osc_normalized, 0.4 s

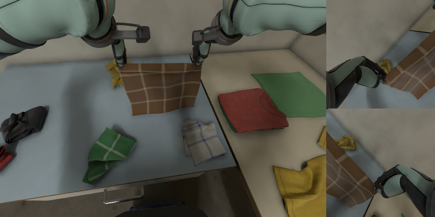R 551 -144 332, 2 0 -100, 100 6 2, 0, tips 15 36 102, 19 48 105, 4 44 104. L 538 71 341, 2 0 -100, -100 -6 -2, 0, tips 12 -40 102, 19 -46 105, 3 -44 104. Base. Head -5 38. Camera 227 -8 567, 57 -7 -82, -8 -100 2

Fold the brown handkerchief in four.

[0.189, 0.014, -0.169, 0.000, 0.000, 0.000, 1.00, 0.000, 0.000, 0.000, 0.000, 0.000, 0.000, 0.000, 0.000, 0.000, 0.194, 0.008, -0.163, 0.000, 0.000, 0.000, 1.00, 0.000, 0.000, 0.000, 0.000, 0.000, 0.000, 0.000, 0.000, 0.000, 0.000, 0.000, 0.000, 0.000, 0.000]
